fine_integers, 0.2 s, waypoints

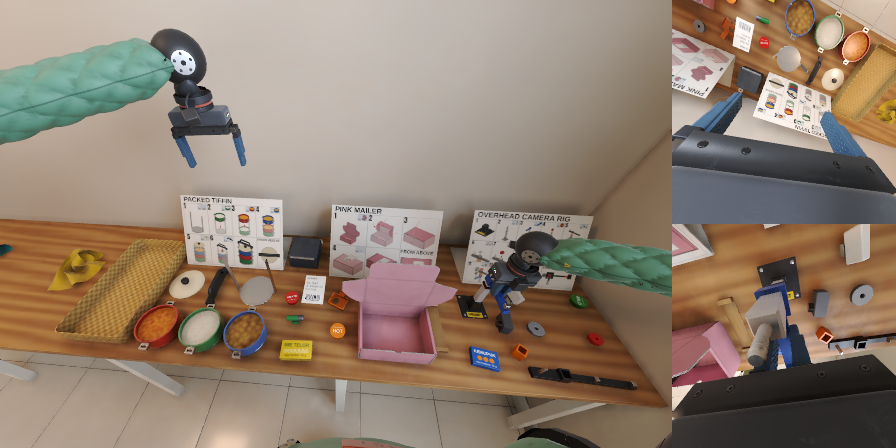R 514 -540 183, 0 1 -100, -14 -99 -1, 17. L 699 243 565, 0 0 -100, 0 100 0, 110. Base. Camera 144 -8 865, 72 -5 -69, -7 -100 0
51382,-54021,18328,-31278,2200,5,1680,69872,24313,56526,17,-31392,-33,11000,0,0,0

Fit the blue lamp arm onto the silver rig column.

51355,-54055,17162,-31281,2199,-24,21,69870,24311,56528,18,-31383,-25,11000,-3,1,3
